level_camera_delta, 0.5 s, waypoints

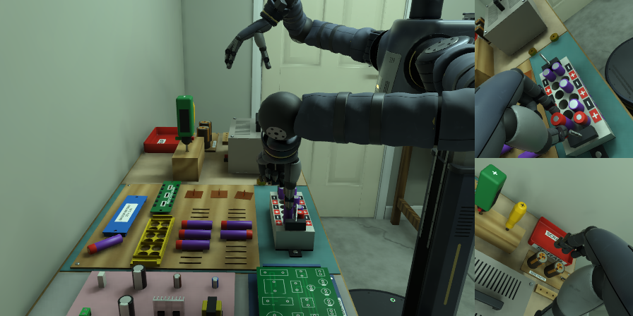R 35 143 1182, 0 100 0, -100 0 6, 96, tips 15 -12 123, 21 106 124, 4 106 125, -13 107 122, -28 104 102. L 101 337 672, 8 100 0, -1 0 -100, 5, tips 15 -33 125, 15 -62 126, 7 -44 67, -10 -41 60, -21 -40 55. Base. Camera 430, 0 35 94, 100 -1 0

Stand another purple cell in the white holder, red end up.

R500500500 L500517498502500499495t500495499i501505499m500500500r500499499l501500499 B500500500
